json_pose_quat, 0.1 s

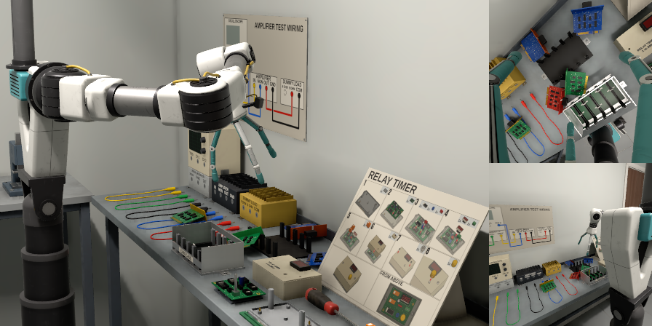R 490 -226 230, 33 -3 -94, -89 -33 -30, 175, tips 0 -96 200, 83 48 200, -83 48 200. Base. Camera -434 -2036 676, 44 87 -21, 89 -45 0
{"arm": {"position": [0.490, -0.226, 0.230], "rotation": [0.086, -0.804, 0.571, -0.144], "gripper": 0.175, "thumb": [0.000, -0.096, 0.200], "index": [0.083, 0.048, 0.200], "middle": [-0.083, 0.048, 0.200]}, "base": [0.000, 0.000, 0.000]}

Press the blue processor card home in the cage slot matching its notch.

{"arm": {"position": [0.489, -0.225, 0.230], "gripper": 0.158, "thumb": [0.000, -0.083, 0.202], "index": [0.071, 0.041, 0.203], "middle": [-0.071, 0.041, 0.203]}}
